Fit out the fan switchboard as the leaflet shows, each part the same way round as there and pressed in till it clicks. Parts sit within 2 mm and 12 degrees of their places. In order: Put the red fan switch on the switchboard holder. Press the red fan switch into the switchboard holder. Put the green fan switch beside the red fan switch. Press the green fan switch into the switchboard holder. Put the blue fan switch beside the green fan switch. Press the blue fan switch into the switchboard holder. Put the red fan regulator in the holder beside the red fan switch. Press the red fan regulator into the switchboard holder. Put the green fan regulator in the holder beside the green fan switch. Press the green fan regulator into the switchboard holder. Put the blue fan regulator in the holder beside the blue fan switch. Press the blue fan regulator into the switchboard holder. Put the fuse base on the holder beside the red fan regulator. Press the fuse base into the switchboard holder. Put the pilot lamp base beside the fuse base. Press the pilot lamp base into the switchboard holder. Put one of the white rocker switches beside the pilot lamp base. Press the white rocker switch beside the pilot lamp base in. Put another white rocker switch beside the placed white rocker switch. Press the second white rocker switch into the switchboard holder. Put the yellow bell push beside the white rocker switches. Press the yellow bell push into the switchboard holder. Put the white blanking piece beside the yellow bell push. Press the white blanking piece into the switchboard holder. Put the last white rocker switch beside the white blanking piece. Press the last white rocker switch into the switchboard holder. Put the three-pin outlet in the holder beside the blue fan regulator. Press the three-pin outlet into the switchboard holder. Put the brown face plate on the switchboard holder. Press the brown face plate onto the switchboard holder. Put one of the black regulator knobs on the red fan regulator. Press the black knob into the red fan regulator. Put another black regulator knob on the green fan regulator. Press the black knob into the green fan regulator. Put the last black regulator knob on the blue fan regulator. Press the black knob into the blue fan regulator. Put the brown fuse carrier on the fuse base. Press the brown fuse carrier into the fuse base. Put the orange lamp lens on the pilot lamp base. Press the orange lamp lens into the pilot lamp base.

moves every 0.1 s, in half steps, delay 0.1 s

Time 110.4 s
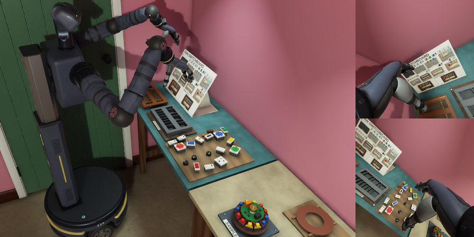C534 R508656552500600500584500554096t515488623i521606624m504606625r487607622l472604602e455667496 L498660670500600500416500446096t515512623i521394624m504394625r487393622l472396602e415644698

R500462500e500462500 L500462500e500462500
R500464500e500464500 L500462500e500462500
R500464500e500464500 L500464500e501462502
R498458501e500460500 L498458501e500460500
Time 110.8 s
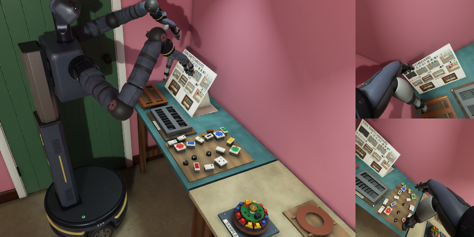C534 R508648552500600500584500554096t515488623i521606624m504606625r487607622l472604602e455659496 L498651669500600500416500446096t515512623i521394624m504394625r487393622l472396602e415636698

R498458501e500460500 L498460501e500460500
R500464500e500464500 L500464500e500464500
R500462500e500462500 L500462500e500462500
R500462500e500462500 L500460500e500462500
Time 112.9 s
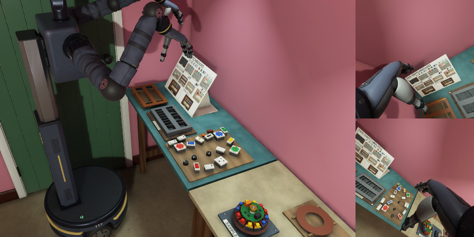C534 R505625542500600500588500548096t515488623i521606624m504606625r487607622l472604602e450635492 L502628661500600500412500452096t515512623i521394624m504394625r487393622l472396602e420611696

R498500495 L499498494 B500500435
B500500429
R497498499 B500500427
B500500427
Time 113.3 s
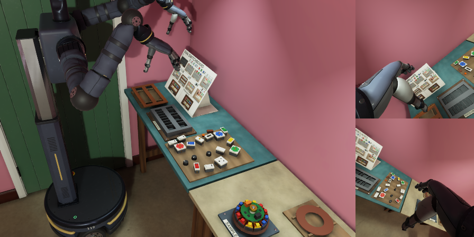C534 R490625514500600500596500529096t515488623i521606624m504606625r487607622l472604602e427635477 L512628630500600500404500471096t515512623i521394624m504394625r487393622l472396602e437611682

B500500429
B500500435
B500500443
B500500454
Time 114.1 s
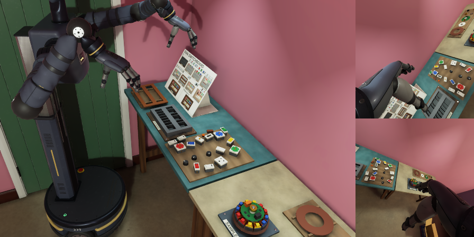C534 R458625480500600500600500500096t515488623i521606624m504606625r487607622l472604602e384635463 L513628585500600500400500500096t515512623i521394624m504394625r487393622l472396602e459611654

B522500475
R505500498 B535499458
L512506492 B546498445
R509506491 B553497436
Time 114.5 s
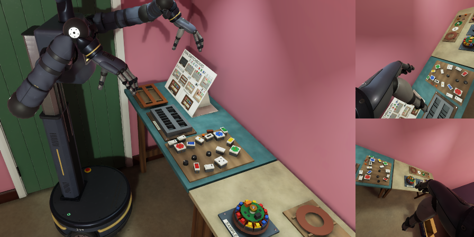C534 R457624473500600500600500491096t515488623i521606624m504606625r487607622l472604602e383635461 L522628572500600500400500509096t515512623i521394624m504394625r487393622l472396602e471611647

L503504492 B557496432
B557496433
R494498501 B554497438
B547498446
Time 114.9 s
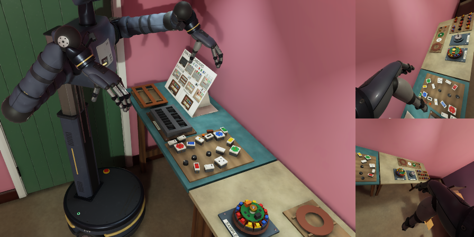C534 R455625452500600500596500471096t515488623i521606624m504606625r487607622l472604602e378635457 L538629536500600500404500529096t515512623i521394624m504394625r487393622l472396602e502611621

B537498457
R497498503 L497496503 B524499471
L494494507 B511499488
R493496510 B503500503
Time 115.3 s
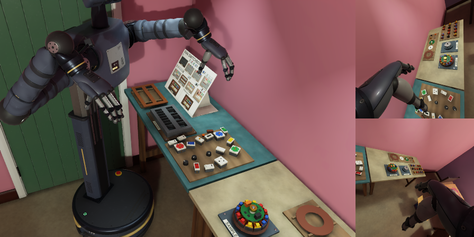C534 R452625441499600501592501460096t515488623i521606624m504606625r487607622l472604602e375635455 L544629515499600501408499540096t515512623i521394624m504394625r487393622l472396602e520611601

R494494511 B500500515
L500498509 B501500527
R507500501 B503500537
R512502497 L511506499 B504500546
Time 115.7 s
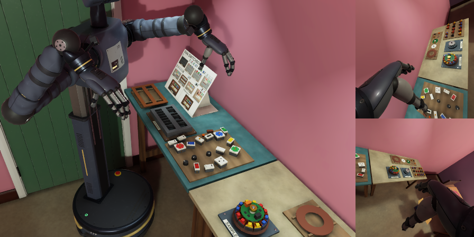C534 R459624445500600500594500465096t515488623i521606624m504606625r487607622l472604602e381635454 L546628524500600500406500535096t515512623i521394624m504394625r487393622l472396602e520611605

B504500555
L500498504 B504500563
R497496508 B505500569
B506500574
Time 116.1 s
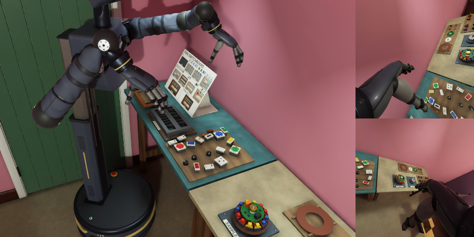C534 R487625454500600500598500482096t515488623i521606624m504606625r487607622l472604602e405634450 L559628547500600500402500518096t515512623i521394624m504394625r487393622l472396602e519611623

L502500504 B506500577
B506500579
B506500579
B506500577
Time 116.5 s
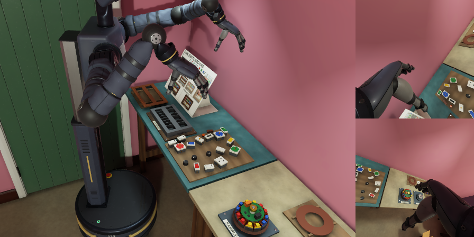C534 R519625475500600500600500505096t515488623i521606624m504606625r487607622l472604602e440634452 L568628583500600500400500495096t515512623i521394624m504394625r487393622l472396602e511611646

B506500574
B506500569
B505500562
B504500554
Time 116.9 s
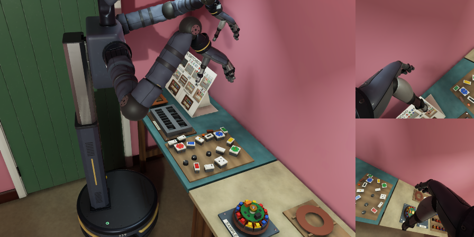C534 R543625501500600500596500527096t515488623i521606624m504606625r487607622l472604602e473634462 L568628617500600500404500473096t515512623i521394624m504394625r487393622l472396602e499611666

L498500496 B504500546
B503500536
R497500497 B502500525
R498500496 L498498496 B501500513
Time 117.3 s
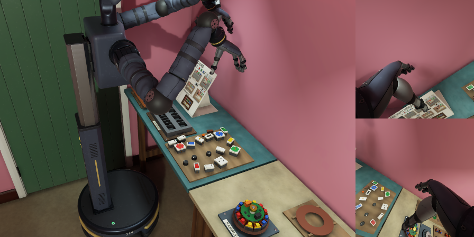C534 R555625519500600500592501539096t515488623i521606624m504606625r487607622l472604602e492634471 L565628636500600500408500461096t515512623i521394624m504394625r487393622l472396602e489611678

R498500495 L499498494
hold
hold
hold
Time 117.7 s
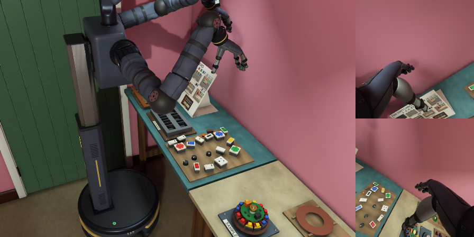C534 R556625520500600500591500540096t515488623i521606624m504606625r487607622l472604602e495635473 L564628638500600500408500460096t515512623i521394624m504394625r487393622l472396602e487611679

hold
hold
Rr500499500
Ri501500500m501500500r500482501l500495503
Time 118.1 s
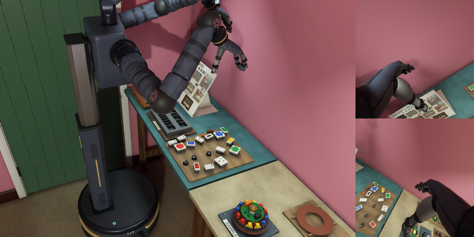C534 R556625520500600500592500540096t515488623i521606624m504606625r487607622l472604602e495635473 L564628638500600500408500460096t515512623i521394624m504394625r487393622l472396602e487611679

Ri502500500r501452490l503467506
Ri502500500m502500500r502438461l507440489
Rr502456449l507443460
Rl502471455
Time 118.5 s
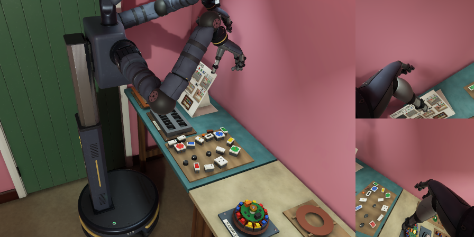C534 R556625520500600500592500540096t515488623i523605624m506606625r489547597l477555601e495635473 L564628637500600500408500460096t515512623i521394624m504394625r487393622l472396602e487611679

Rr501498481l501495470
hold
Rr500500495l501500496
R503506503r500500498
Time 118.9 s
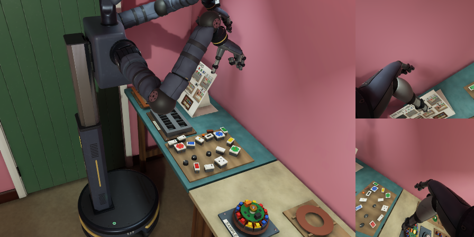C534 R556625520500600500592500540096t515488623i523606624m506606625r490540568l479539562e495635473 L564628638500600500408500460096t515512623i521394624m504394625r487393622l472396602e487611679

R510520508
R523544516499502503500
R531568525e508532507
R537588538499500503500e515548513
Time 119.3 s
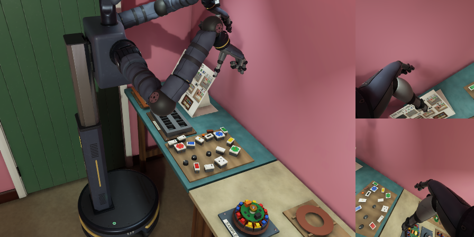C534 R559632522499600499592502539096t515488623i523606624m506606625r490540566l479539560e495637474 L564628638500600500408500460096t515512623i521394624m504394625r487393622l472396602e487611679

R538602551498498501500e516554517
R534612564498494501500e515556519
R524616577500490500500e512562521
R512612585501488497500e511560524
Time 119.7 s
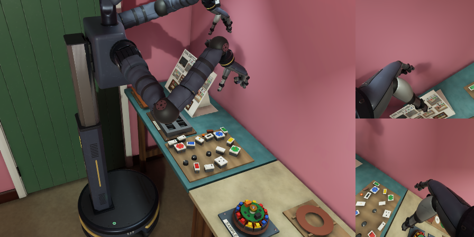C534 R567655534497600498591504542096t515488623i523606624m506606625r490540566l479539560e498647477 L564628638500600500408500460096t515512623i521394624m504394625r487393622l472396602e487611679

R502600587503486497500e512554527
R496586583503486497500e512548525
R491568572503486497500e507540521
R488548556503488497500e505528515
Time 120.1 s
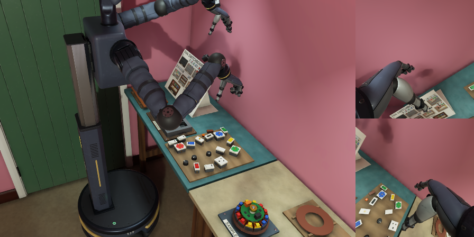C534 R567676552499600499586502551096t515488623i523606624m506606625r490540566l479539560e501659482 L564628638500600500408500460096t515512623i521394624m504394625r487393622l472396602e487611679

R491526533e502514508
R495510513
hold
hold
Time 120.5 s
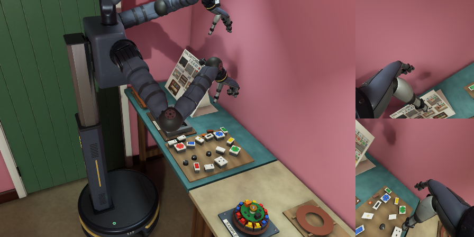C534 R566681558500600500584500555096t515488623i523606624m506606625r490540566l479539560e502662485 L564628638500600500408500460096t515512623i521394624m504394625r487393622l472396602e487611679

hold
R500494500 L500496500
R500482500e499484498 L500482500e500484500
R500466500e497466499 L498466501e500466500
R499458498e497456499 L498458501e501456502
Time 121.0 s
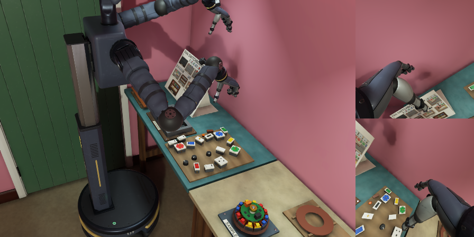C534 R566679558500600500584500555096t515488623i523606624m506606625r490540566l479539560e502661485 L564627638500600500408500460096t515512623i521394624m504394625r487393622l472396602e487610679

R497460499e497460499 L498462501e500460500
R498472501e499470498 L498472501e500472500
R501488502500498500500e500488500 L500488500
hold
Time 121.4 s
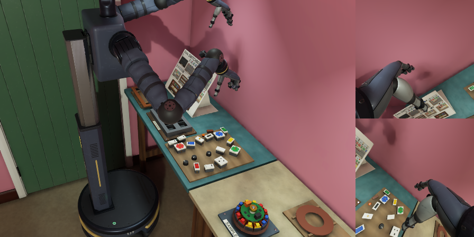C534 R566671558500600500584500555096t515488623i523606624m506606625r490540566l479539560e502653485 L564618638500600500408500460096t515512623i521394624m504394625r487393622l472396602e487601679

hold
hold
hold
R491516489500516500500t500505501i500492501m500495500
